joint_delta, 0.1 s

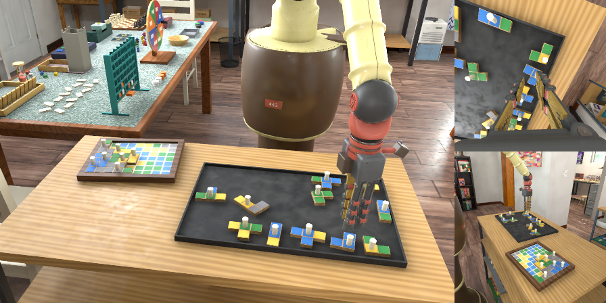R joints -29 55 19 61 0 46 83, 677 355 84, -1 -1 -100, 81 58 -1, 28. Torso joints 383. Camera 1436 409 668, -78 -37 -51, -43 90 0

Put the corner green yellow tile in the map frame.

R476545479450502522508500
